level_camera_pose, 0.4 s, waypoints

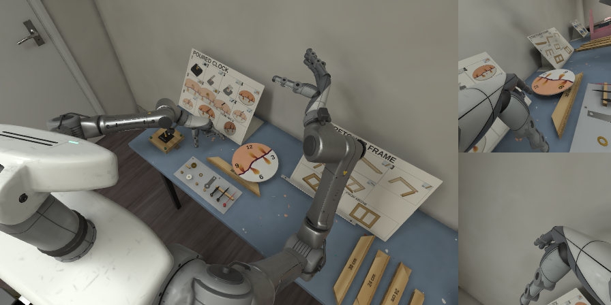R 169 441 580, -65 -17 74, 76 -10 64, 104, tips 9 -10 133, 25 112 135, 7 113 135, -11 113 131. L -90 907 679, 28 94 -21, -95 24 -19, 74, tips 9 10 133, 17 -112 134, 6 -47 80, -10 -43 71. Base. Camera 1004, 0 82 57, 100 1 0
R542610395435483574576490564104t500500500i500500500m500500500r500500500 L478727420528594479405524481074t500500500i500500500m500500500r500500500 B500500500

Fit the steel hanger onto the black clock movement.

L483724405501596473403508523074i500500501
